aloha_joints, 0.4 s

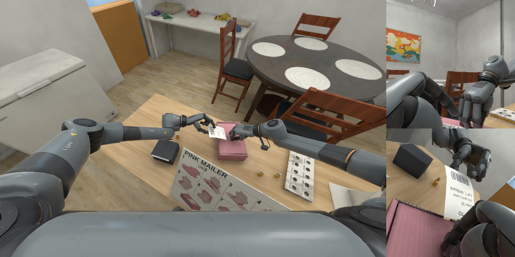R joints 28 72 -66 88 -37 28 87, 501 -232 88, 8 16 -98, 47 87 18, 0, tips 15 48 121, 24 53 125, 6 52 125, -13 52 121. L joints 58 35 -98 73 28 40 74, 522 -92 163, -33 -75 -57, -57 64 -52, 15, tips 17 -23 123, 25 -65 125, 6 -44 75, -13 -40 66. Torso joints 797. Base. Head 0 54. Camera 123 0 721, 58 0 -81, 0 -100 0
[1.008, 0.615, -1.712, 1.274, 0.490, 0.702, 1.293, 0.16, 0.017, -0.023, 0.123, 0.025, -0.065, 0.125, 0.006, -0.044, 0.075, -0.013, -0.040, 0.066, 0.484, 1.260, -1.161, 1.541, -0.651, 0.488, 1.510, 0.00, 0.015, 0.048, 0.121, 0.024, 0.053, 0.125, 0.006, 0.052, 0.125, -0.013, 0.052, 0.121, 0.797, 0.000, 0.000, 0.000, 0.000, 0.950]

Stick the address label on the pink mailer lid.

[1.008, 0.614, -1.712, 1.275, 0.490, 0.700, 1.292, 0.16, 0.017, -0.023, 0.124, 0.025, -0.065, 0.125, 0.006, -0.044, 0.075, -0.013, -0.040, 0.066, 0.507, 1.238, -1.184, 1.547, -0.673, 0.461, 1.541, 0.00, 0.020, 0.068, 0.111, 0.023, 0.036, 0.117, 0.006, 0.044, 0.120, -0.013, 0.052, 0.121, 0.797, 0.000, 0.000, 0.001, -0.001, 0.949]
